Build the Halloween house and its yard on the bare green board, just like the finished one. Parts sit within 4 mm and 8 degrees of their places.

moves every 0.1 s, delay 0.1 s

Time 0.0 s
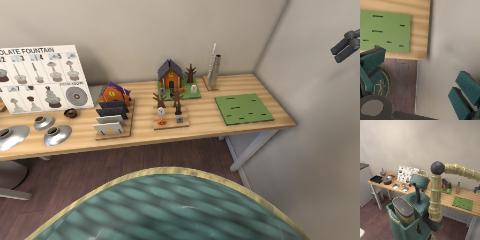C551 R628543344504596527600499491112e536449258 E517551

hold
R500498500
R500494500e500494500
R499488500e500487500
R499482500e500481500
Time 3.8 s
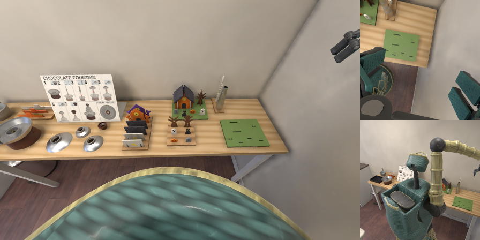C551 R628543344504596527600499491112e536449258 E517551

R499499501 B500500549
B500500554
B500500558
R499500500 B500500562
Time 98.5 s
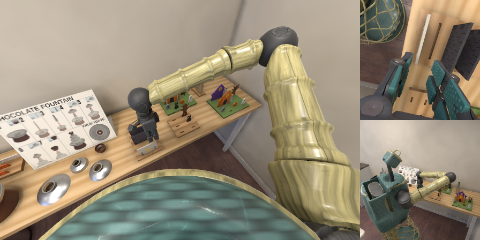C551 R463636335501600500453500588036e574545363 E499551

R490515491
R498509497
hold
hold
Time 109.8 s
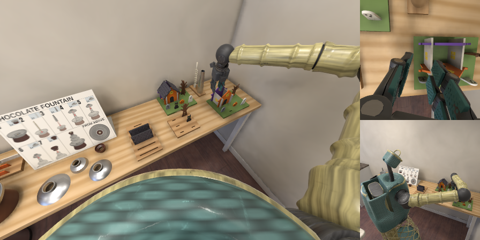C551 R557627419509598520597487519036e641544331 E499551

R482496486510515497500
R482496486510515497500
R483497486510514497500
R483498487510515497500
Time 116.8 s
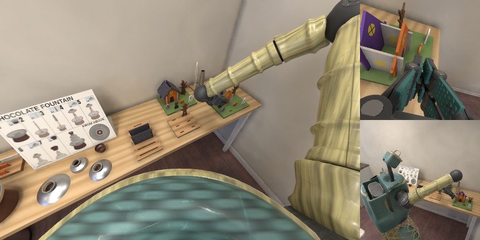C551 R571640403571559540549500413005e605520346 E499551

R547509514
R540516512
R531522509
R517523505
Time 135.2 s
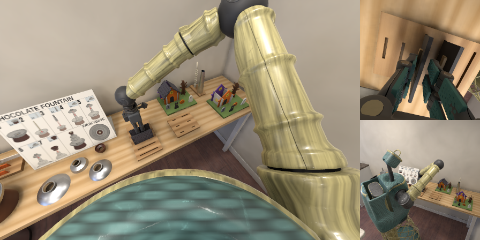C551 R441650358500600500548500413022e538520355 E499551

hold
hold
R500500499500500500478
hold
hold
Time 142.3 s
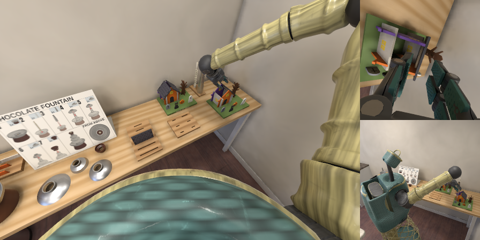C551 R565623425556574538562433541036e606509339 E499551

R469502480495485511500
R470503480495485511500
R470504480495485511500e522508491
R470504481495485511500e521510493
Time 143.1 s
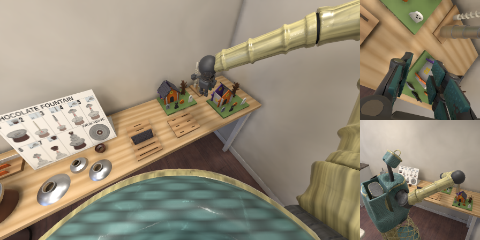C551 R538625408512590541553459574036e621512332 E499551

R470505480495485511500
R470505480495484512500
R470504480495485512500
R470504480495485511500
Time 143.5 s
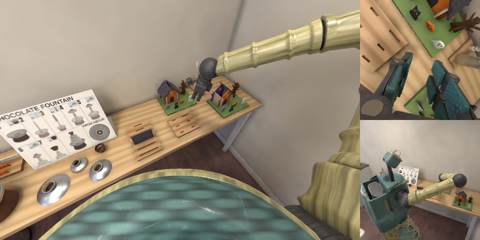C551 R525626399489593535540472587036e626517331 E499551

R469504480495485511500
R469504480495485511500
R470504480495485512500
R470505480495484512500
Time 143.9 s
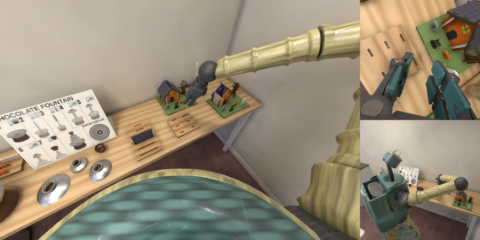C551 R511628390468592523523484596036e630524332 E499551

R470504480495484511500
R470504480495485511500
R470504480495485512500
R470504479495485512500
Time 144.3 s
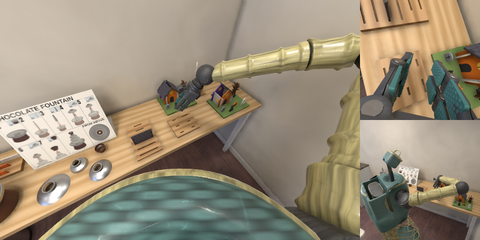C551 R498629381450586507502493600036e631535336 E499551

R470504479495485511500
R470504480495485511500
R470505480495485511500
R470505479495485511500
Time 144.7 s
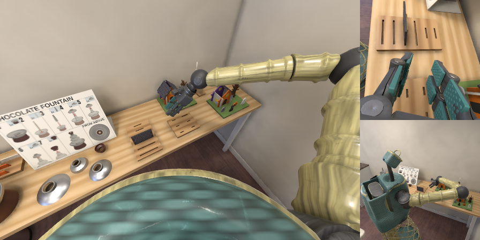C551 R485630372437577488480499598036e630551341 E499551

R470505479495485512500
R469507479495486511500
R467510477496488509500
R467513477497491507500
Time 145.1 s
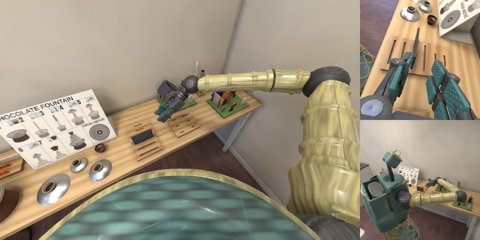C551 R472633363431565469459501591036e625570347 E499551

R477515484498495504500
R489514492
R497509497500500501500
hold
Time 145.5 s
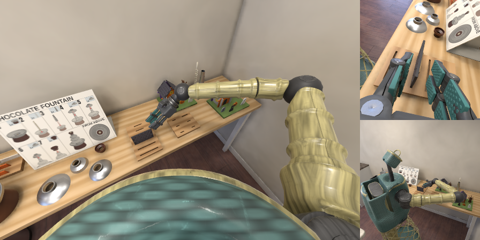C551 R462639356430559460451501587036e617580352 E499551

hold
hold
R500508500
R500516501
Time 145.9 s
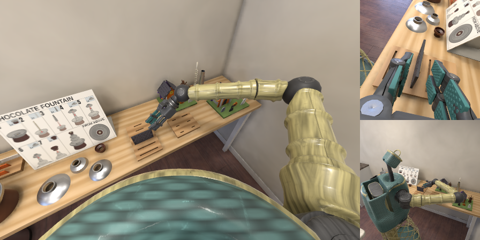C551 R462639356429559460451500587036e617581351 E499551

R499524501
R499528501
R500529500
R500526500
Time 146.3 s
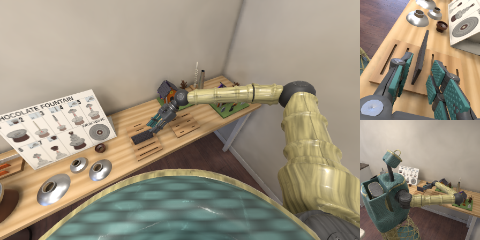C551 R462649356430559460451501587036e616587351 E499551

R500520499
R500513499e497503501
R500506500
hold
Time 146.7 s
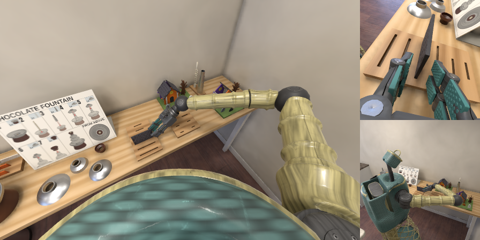C551 R462658356429559460451500587036e615591351 E499551

hold
R499500499500500500464
R499500499
hold
hold
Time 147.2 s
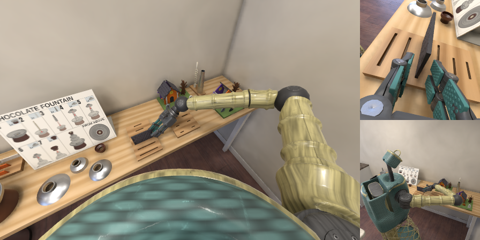C551 R462658356429559460451500587024e615591351 E499551

hold
hold
R500498500
R500490500
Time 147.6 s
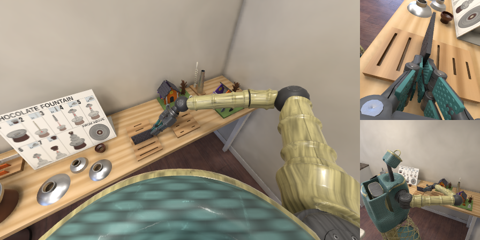C551 R462658356429559460451500587005e615591351 E499551

R502481501
R514475507498503500500
R528474513496506501500
R538479518494511502500
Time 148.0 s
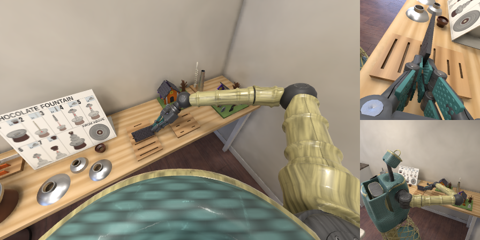C551 R467650358428558462454502589005e619587350 E499551

R540485519492514503500
R539489519490516503500
R538492519490516503500
R538493519491516503500
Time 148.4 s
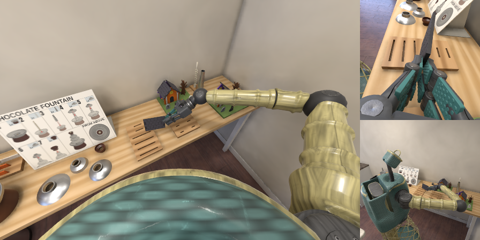C551 R483644367419551472474512596005e636586338 E499551

R539494519491516503500
R539494519491516503500
R539494519491516502500e528495470
R539494519491516502500e526494470
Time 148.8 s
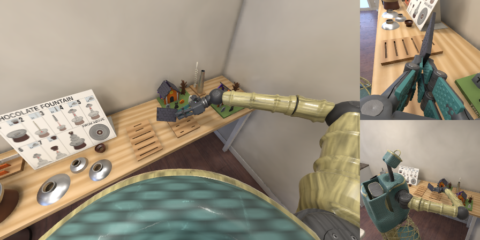C551 R501641375412545486497525597005e650587325 E499551

R539494519491516503500e524496470
R539494520491517503500
R539494520491517502500
R539494519491516502500
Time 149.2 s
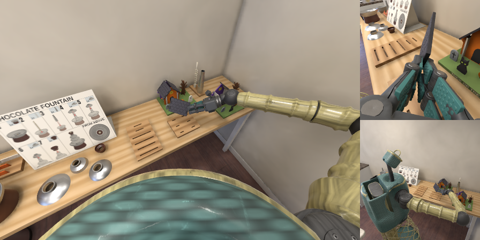C551 R518638384409541503520538590005e661585312 E499551

R538494519491516503500
R539493519491516503500
R539493519491517503500
R539494519491517502500
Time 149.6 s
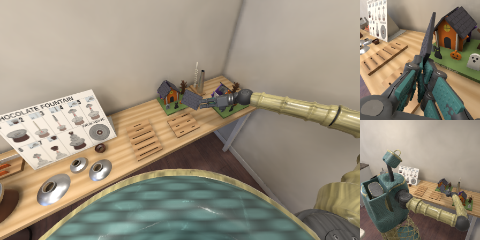C551 R535636392410538519538551577005e668582300 E499551

R539494519491516502500
R539494520491516503500
R540494520491517503500
R540495520491516502500
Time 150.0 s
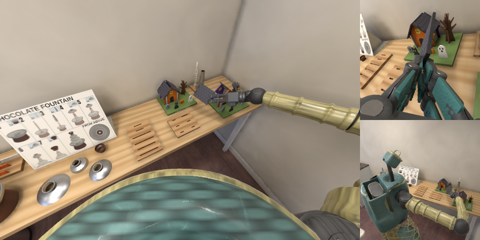C551 R553633400415539536553563557005e673579290 E499551

R540496519491515502500
R540499519493513502500
R539503519495510501500
R526509513
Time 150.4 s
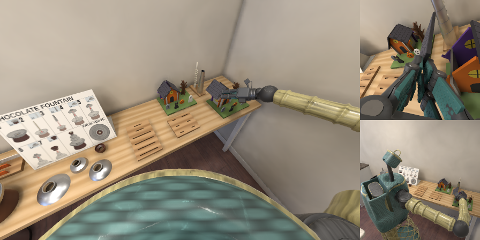C551 R571632409423541548561570537005e676575284 E499551

R513512507499502500500
R504508502
hold
hold
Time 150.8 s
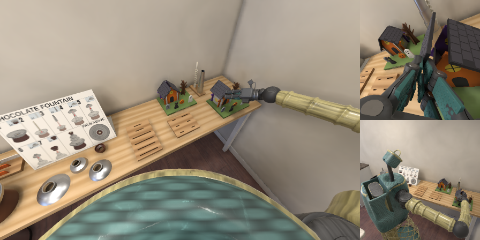C551 R577636412424542550562571534005e676576283 E499551

hold
R499500500
R498500500
hold
hold
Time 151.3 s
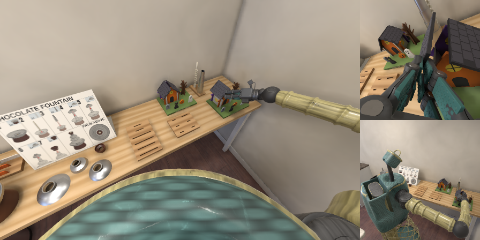C551 R576636412424542550562571534005e676576283 E499551

hold
R500504499501500500500
R500508499
R501510500
R501508501
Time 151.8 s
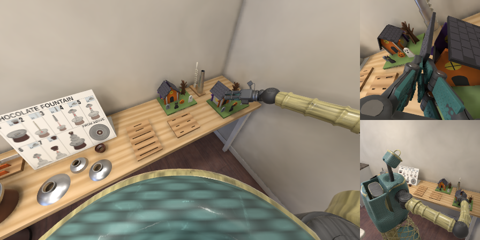C551 R576638411424542550562571535005e676577283 E499551

R502507502
R503505502e500507499
R503504502
R502504501
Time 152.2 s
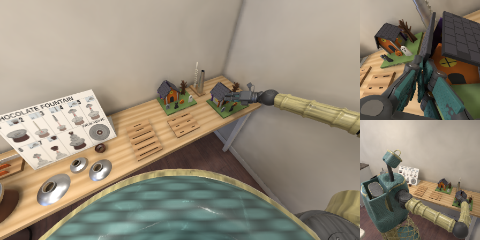C551 R578641412424542550562571535005e676579283 E499551

R501502501
R500501500
hold
hold
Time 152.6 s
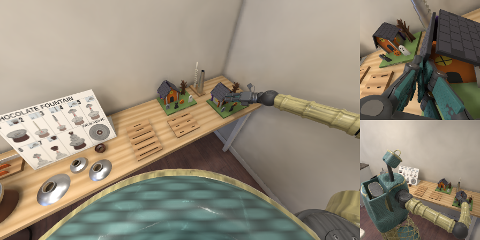C551 R579643413424542550562571535005e676580283 E499551

R499500500500500499540
R499500500500500499540
R499499500500500500540
R499499499500500500540
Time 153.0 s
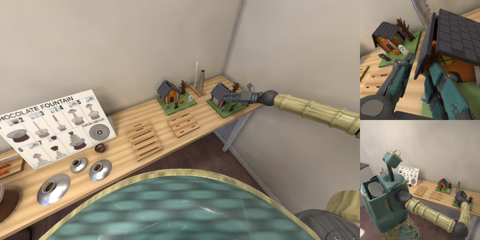C551 R579643413424542550562570535043e676580284 E499551

R499500499500500500531
R499500500
hold
hold
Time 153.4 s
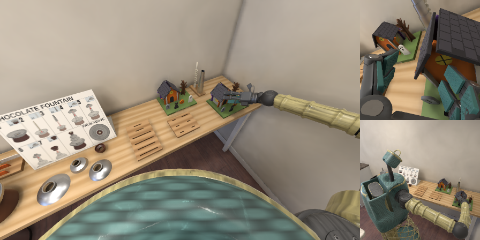C551 R578643413424542550562570535081e676580284 E499551

R500498499
R507495495
R513489490
R514476488
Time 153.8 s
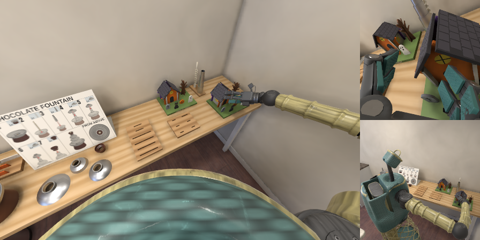C551 R581642411424542550562570535081e677580282 E499551

R512463489
R509455485
R507452479
R509452474
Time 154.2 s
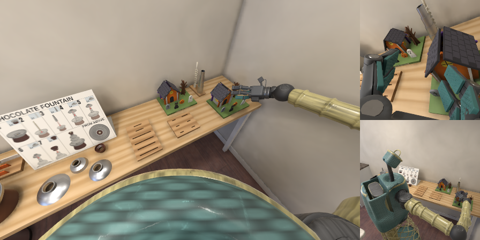C551 R586626405425542550562570534081e680575272 E499551

R510454472
R510459471
R509467472
R506484480
